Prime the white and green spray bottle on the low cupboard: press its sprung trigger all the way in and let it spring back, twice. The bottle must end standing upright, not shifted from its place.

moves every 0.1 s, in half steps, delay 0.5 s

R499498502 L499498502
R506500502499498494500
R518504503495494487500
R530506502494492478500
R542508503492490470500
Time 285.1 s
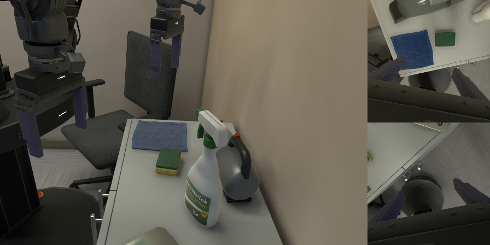C529 R446583372500600500460500408110e364494383 L495568443500600500460500408110e426494492

R546510504492488467500
R548510502490488466500
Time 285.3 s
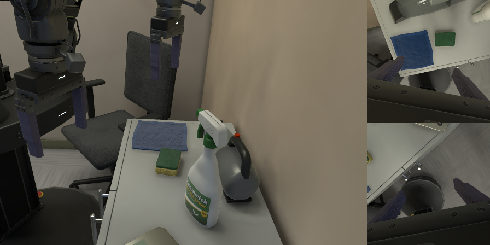C529 R446583372502600500461500408110e364493383 L495568443500600500460500408110e426494492

R549510501490488466500
R548508502492486467500
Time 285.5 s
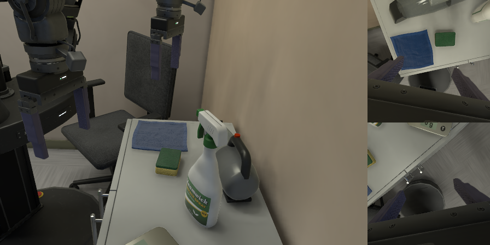C529 R449584372507600498463501407110e363493384 L495568443500600500460500408110e426494492

R548508502492486467500
R546508501492488467500
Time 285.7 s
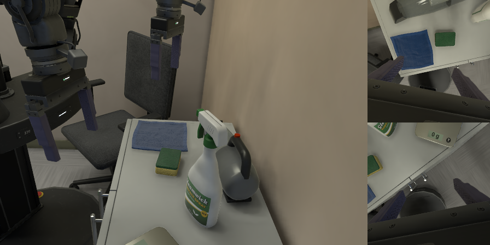C529 R455585373522597495468503405110e360493385 L495568443500600500460500408110e426494492

R545506503493486465500
R545504503493484465500
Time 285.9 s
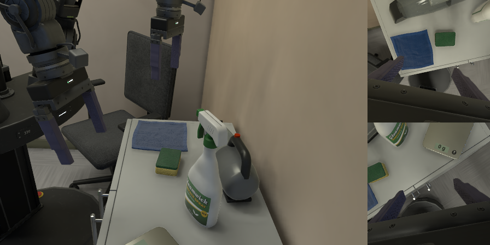C529 R461586373534594493473503404110e359493385 L495568443500600500460500408110e426494492

R538502502495486469500
R529500501498488476500
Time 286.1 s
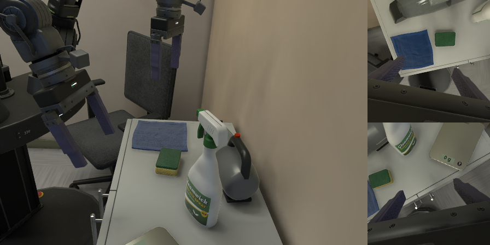C529 R466588373546589492479503402110e358493385 L495568443500600500460500408110e426494492

R524500500498490479500
R523500499498492482500
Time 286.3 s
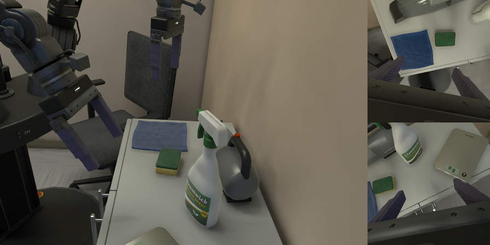C529 R472588373557582493484502401110e358493385 L495568443500600500460500408110e426494492

R517500500499490484500e503516465
R516498499499490484500e499520457
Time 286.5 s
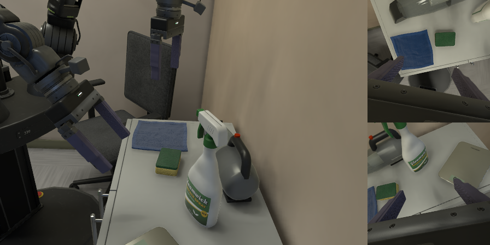C529 R475589373565576494489502401110e359493384 L495568443500600500460500408110e426494492

R518496498500490483500e500522458
R518494498500490483500e504524461
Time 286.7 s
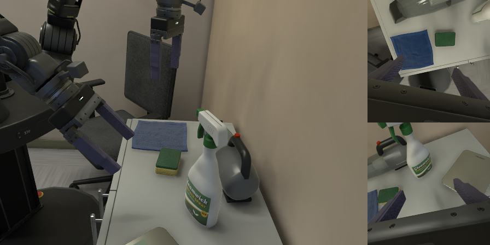C529 R479589373573569497494502400110e361494382 L495568443500600500460500408110e426494492

R524494500501484478500e504534446
R530494497503480472500
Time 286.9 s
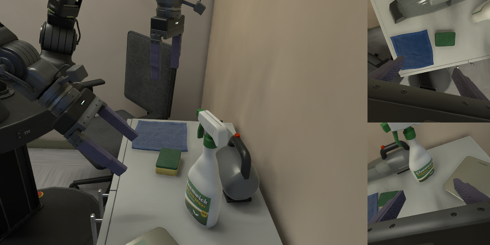C529 R481589373576565499498501400110e361495380 L495568443500600500460500408110e426494492

R531494498502478470500
R530492497502478470500
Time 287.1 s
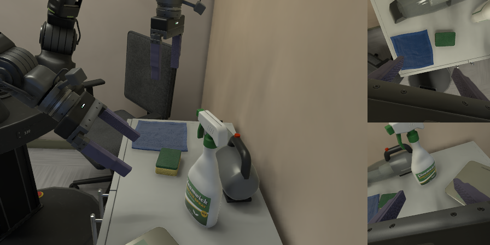C529 R483589373580560502501501400110e361497375 L495568443500600500460500408110e426494492

R527490497501478471500
R525490496501478471500
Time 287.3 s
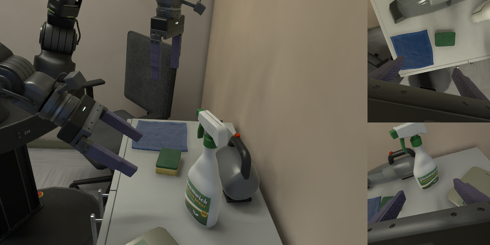C529 R485589373583556505505501400110e361498373 L495568443500600500460500408110e426494492

R525490496501478471500
R524490498502478470500
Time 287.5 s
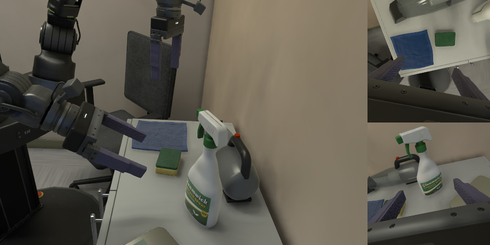C529 R490588372589543515516501401110e362507361 L495568443500600500460500408110e426494492

R523492499501478471500
R521494498500478473500
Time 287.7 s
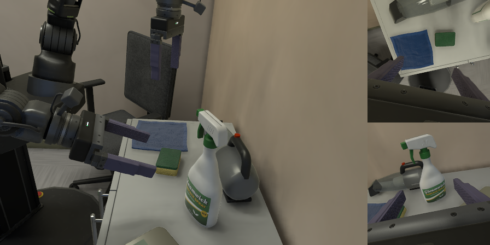C529 R493587372591536521522500402110e362511357 L495568443500600500460500408110e426494492

R517494500500482476500
R512494501500486483500
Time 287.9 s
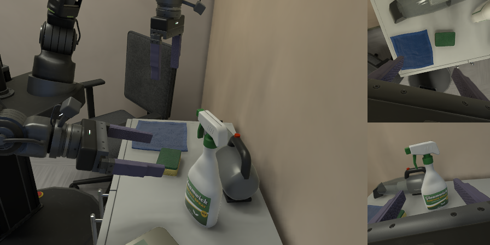C529 R496586371592526529530498405110e362520349 L495568443500600500460500408110e426494492

R504496501501494491500
hold
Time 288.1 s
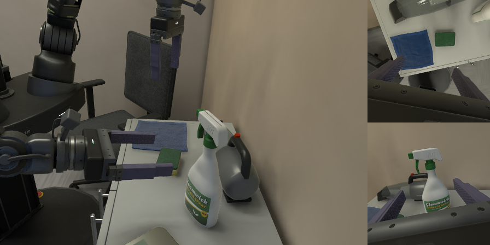C529 R499585370591512539540494408110e365531343 L495568443500600500460500408110e426494492

R499498502500500500500
hold
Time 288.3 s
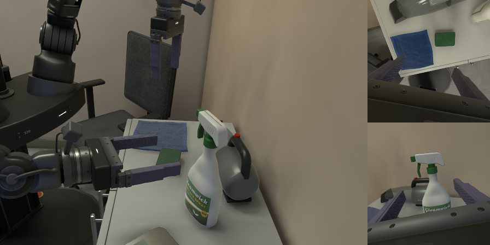C529 R501585370589504546546490412110e369537341 L495568443500600500460500408110e426494492

L499500502
hold
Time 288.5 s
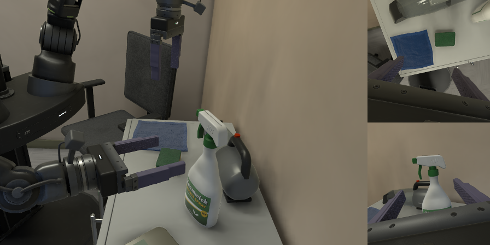C529 R502585370588500548548489413110e371539341 L495568443500600500460500408110e426494492

hold
R498496503
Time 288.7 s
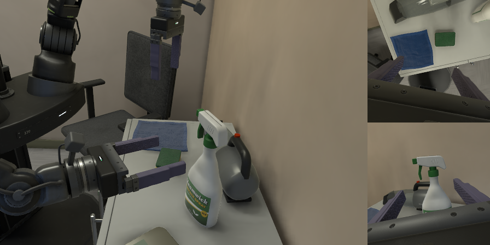C529 R502585370588500548548489413110e371539341 L495568443500600500460500408110e426494492

hold
hold
hold
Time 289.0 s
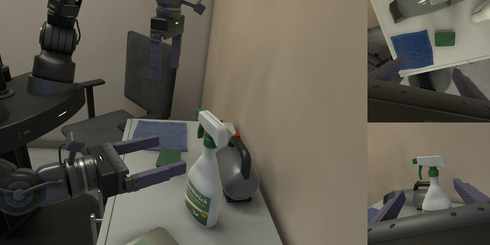C529 R502585370588500548548489413110e371539341 L495568443500600500460500408110e426494492

R522496514500500500465
R545496523500498500500
R559496530
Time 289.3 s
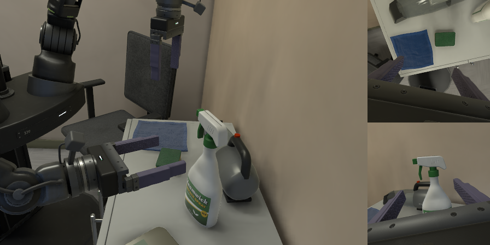C529 R502584370588500548548489413110e371539341 L495568443500600500460500408110e426494492

R562498534
R560498536
R559498535
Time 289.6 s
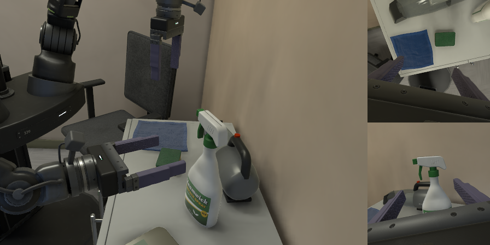C529 R503584370588500548548489413110e372540341 L495568443500600500460500408110e426494492

R549498528
R530498519
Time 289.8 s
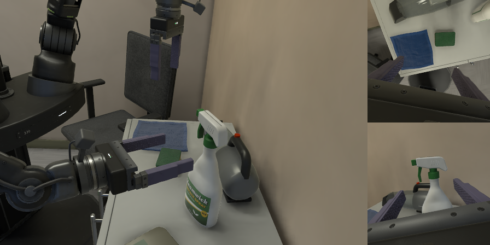C529 R509584373587500549549489414101e378542342 L495568443500600500460500408110e426494492

R513496509
hold
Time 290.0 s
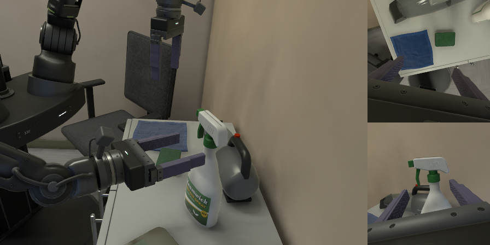C529 R516584377587500549549489414083e384544343 L495568443500600500460500408110e426494492

R499498502
hold
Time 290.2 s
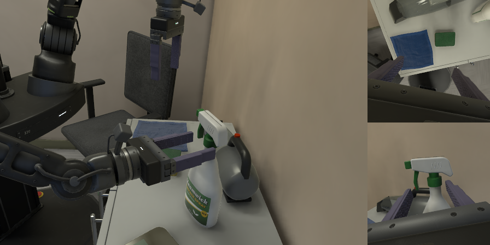C529 R521584380587500549549489414075e386545344 L495568443500600500460500408110e426494492

R499498502498500499460
hold
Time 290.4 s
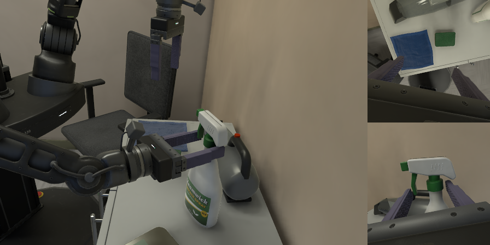C529 R525584382587500549549489414075e390546345 L495568443500600500460500408110e425494492

R499498502498500499500
R501498498497500498500
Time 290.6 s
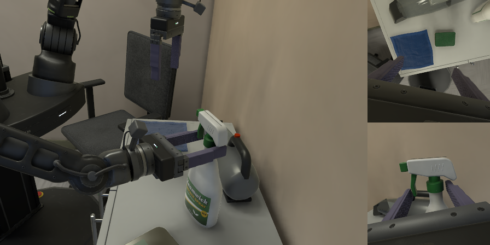C529 R526584382587500549549489413075e390546345 L495568443500600500460500408110e425494492

R502498494494500495500
R502498497495500496500
R501496498497500498500
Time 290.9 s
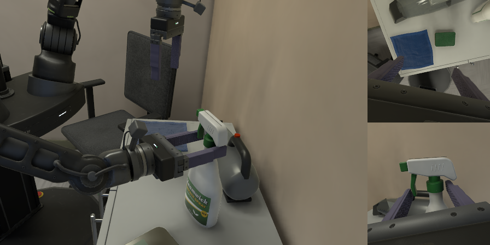C529 R526584382587500549549488414072e390546345 L495568443500600500460500408110e426494492

hold
hold
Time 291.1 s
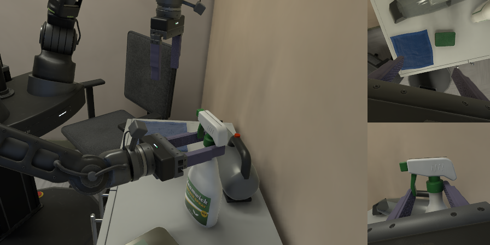C529 R526584382587500549549487414057e390547345 L495568443500600500460500408110e426494492

hold
hold
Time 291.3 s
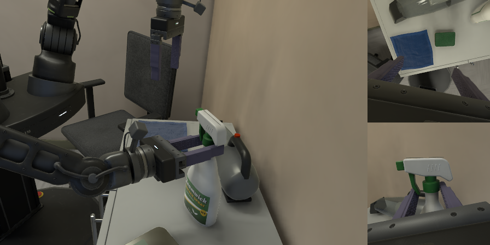C529 R526584381587500549549484414049e391547345 L495568443500600500460500408110e426494492

hold
R500494500
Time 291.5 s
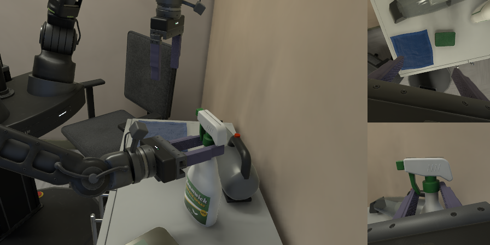C529 R526584381587500549549484414048e391547345 L495568443500600500460500408110e425494492

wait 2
R498494503498500499500
hold
R496494502500500500517
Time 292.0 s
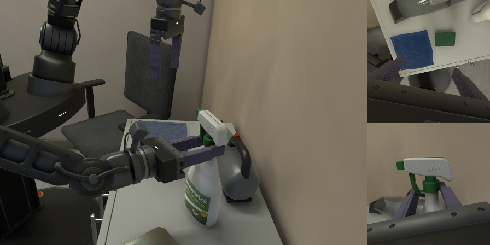C529 R526584381587500549549484414048e391547345 L495568443500600500460500408110e425494492

R494494508506500502500e495506496
R492494514509500504500
R493494513
R496496505502500501500
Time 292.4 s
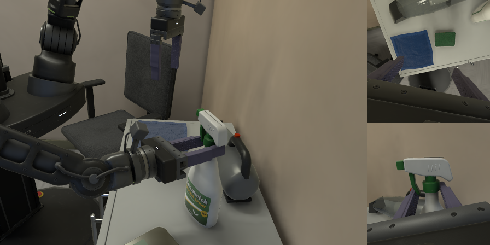C529 R527584381587500549548483414048e391547345 L495568443500600500460500408110e425494492

hold
hold
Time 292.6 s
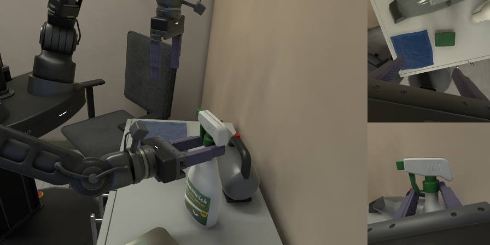C529 R526584381587500549548484414048e390547345 L495568443500600500460500408110e425494492

hold
hold
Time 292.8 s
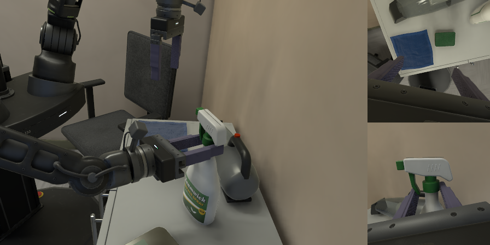C529 R526584382587500549549487414056e390547345 L495568443500600500460500408110e425494492

R500502497498500499470
R502502494495500496500
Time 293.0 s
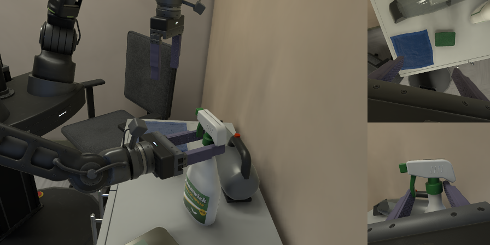C529 R525583383587500549549488414065e390547345 L495568443500600500460500408110e426494492

R503500492492500497500
R504498495492500497500
hold
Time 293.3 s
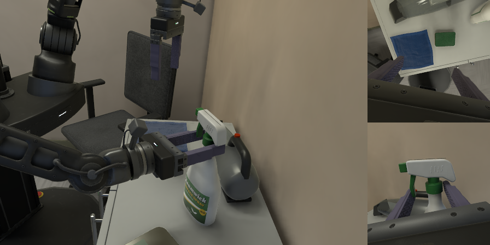C529 R525583383587500549549488414065e390547345 L495568443500600500460500408110e426494492

R500494500
hold
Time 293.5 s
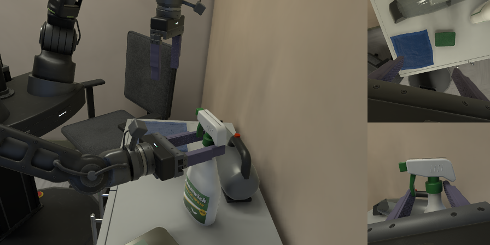C529 R526584382587500549549487414064e390547345 L495568443500600500460500408110e426494492

hold
hold
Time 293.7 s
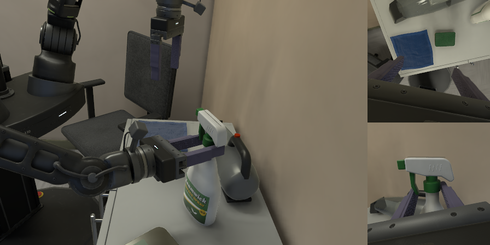C529 R526584381587500549549483414048e391547345 L495568443500600500460500408110e426494492

hold
R498494503
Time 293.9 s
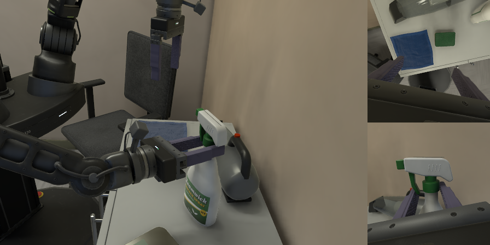C529 R526584381587501549549483414048e391547345 L495568443500600500460500408110e426494492

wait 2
R493492510506500502517
R491492516509500504500
R493494513508500503500
hold
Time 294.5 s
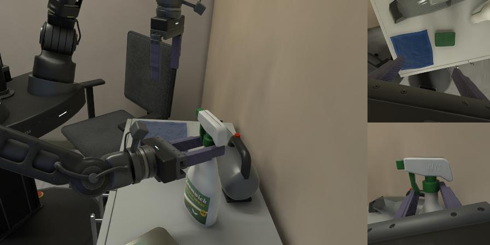C529 R527584381587501549549483414048e391547345 L495568443500600500460500408110e425494492

hold
hold
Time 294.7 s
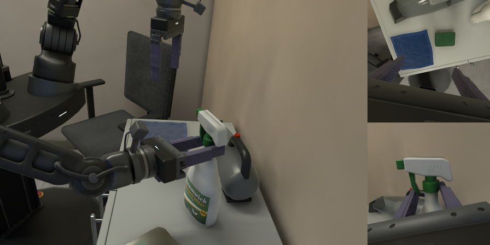C529 R526584381587501549549484414048e391547345 L495568443500600500460500408110e425494492

hold
hold
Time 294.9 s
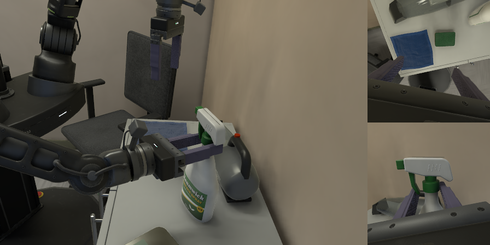C529 R526584382587501549549488414048e390547345 L495568443500600500460500408110e425494492

R500500500500500500519
hold
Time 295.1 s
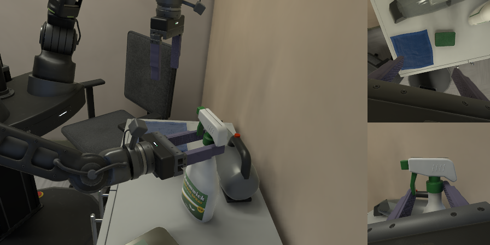C529 R525583383587500549549489413065e390546345 L495568443500600500460500408110e425494492

R499498502
hold
